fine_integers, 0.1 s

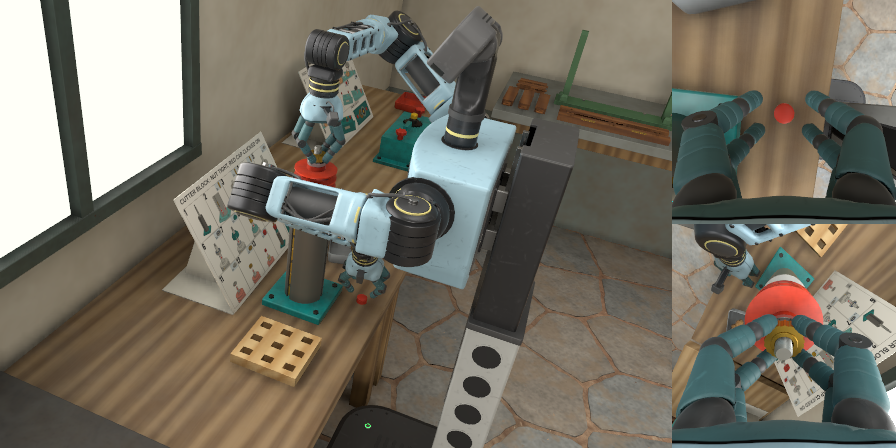R 339 -16 390, -1 0 -100, 78 62 0, 12, tips 20 -13 129, 19 15 130, -19 15 130, -19 -14 130. L 207 -75 53, 4 -42 -91, -99 -10 0, 39, tips 19 27 131, 19 -27 131, -19 -28 131, -19 27 131. Base. Camera -81 1073 954, 26 -80 -53, -92 -37 11
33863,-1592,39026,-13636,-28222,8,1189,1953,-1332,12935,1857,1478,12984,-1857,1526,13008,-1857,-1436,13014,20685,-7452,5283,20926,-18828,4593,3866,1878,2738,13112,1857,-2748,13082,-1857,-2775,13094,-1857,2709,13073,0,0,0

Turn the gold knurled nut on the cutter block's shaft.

33885,-1524,39087,-16847,-26419,1,0,1875,490,12026,1857,-1478,11275,-1857,-1464,11250,-1857,1567,11206,20676,-7452,5286,20930,-18832,4590,3891,1878,2800,13100,1857,-2743,13068,-1857,-2803,13120,-1857,2801,13057,-4,11,1
